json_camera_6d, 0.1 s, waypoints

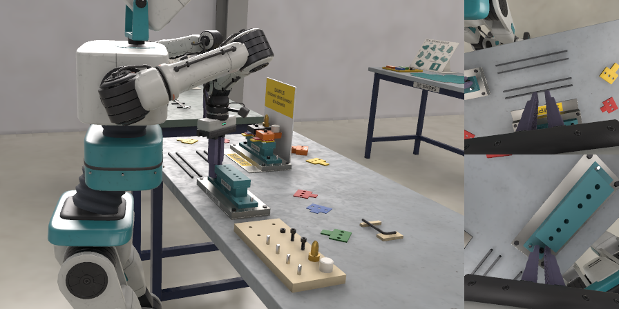R -50 53 1598, -5 96 28, -58 20 -79, 12. L -81 -120 1818, -5 96 28, -32 -28 90, 17. Base. Camera 546, 5 -96 -28
{"right": {"position": [-0.050, 0.053, 1.598], "rotation": [0.810, 0.200, -0.552, -0.585, 0.198, -0.787], "gripper": 0.012}, "left": {"position": [-0.081, -0.120, 1.818], "rotation": [-0.945, 0.046, -0.323, -0.323, -0.280, 0.904], "gripper": 0.017}, "base": [0.000, 0.000, 0.000]}

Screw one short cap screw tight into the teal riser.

{"right": {"position": [-0.050, 0.052, 1.598], "rotation": [0.804, 0.202, -0.559, -0.592, 0.196, -0.782], "gripper": 0.018}, "left": {"position": [-0.081, -0.121, 1.818], "rotation": [-0.947, 0.044, -0.319, -0.318, -0.279, 0.906], "gripper": 0.017}, "base": [0.000, 0.000, 0.000]}
